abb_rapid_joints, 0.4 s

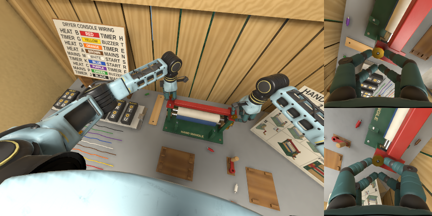R joints 51 49 -57 89 65 -92 8, 506 -284 1017, 0 0 -100, 91 42 0, 20, tips 18 -18 130, 19 18 131, -19 7 127, -19 -7 127. L joints 59 15 -61 69 54 -96 70, 543 82 1017, 0 0 -100, -91 -42 0, 21, tips 18 18 130, 19 -18 130, -19 -8 127, -19 8 127. Torso joints 861. Base. Camera 121 16 1550, 53 13 -84, 24 -97 0
T_ROB_R: MoveAbsJ [51.4,48.7,-56.5,89.5,65.5,-92.1,7.8], vmax, fine, tool0;
T_ROB_R: g_MoveTo 20.1;
T_ROB_R: Set_thumb [18.4,-18.0,130.3];
T_ROB_R: Set_index [18.6,18.4,130.6];
T_ROB_R: Set_middle [-18.6,7.2,127.1];
T_ROB_R: Set_ring [-18.6,-7.2,127.1];
T_ROB_L: MoveAbsJ [58.7,14.5,-60.7,69.3,54.4,-96.0,69.8], vmax, fine, tool0;
T_ROB_L: g_MoveTo 20.7;
T_ROB_L: Set_thumb [18.4,18.4,129.8];
T_ROB_L: Set_index [18.6,-18.5,130.4];
T_ROB_L: Set_middle [-18.6,-7.7,126.8];
T_ROB_L: Set_ring [-18.6,8.1,127.0];
Set_torso [861.4];
Set_base [0.0,0.0,0.0];

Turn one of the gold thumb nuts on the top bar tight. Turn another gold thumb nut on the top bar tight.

T_ROB_R: MoveAbsJ [47.1,49.5,-51.9,93.0,63.9,-94.0,44.1], vmax, fine, tool0;
T_ROB_R: g_MoveTo 5.1;
T_ROB_R: Set_thumb [18.3,-12.1,128.6];
T_ROB_R: Set_index [18.6,8.3,127.7];
T_ROB_R: Set_middle [-18.6,8.0,128.1];
T_ROB_R: Set_ring [-18.6,-8.0,128.2];
T_ROB_L: MoveAbsJ [62.4,13.6,-64.4,64.7,58.0,-93.7,33.2], vmax, fine, tool0;
T_ROB_L: g_MoveTo 5.5;
T_ROB_L: Set_thumb [18.4,10.7,128.0];
T_ROB_L: Set_index [18.6,-6.7,126.6];
T_ROB_L: Set_middle [-18.6,-5.8,126.8];
T_ROB_L: Set_ring [-18.6,5.8,126.6];
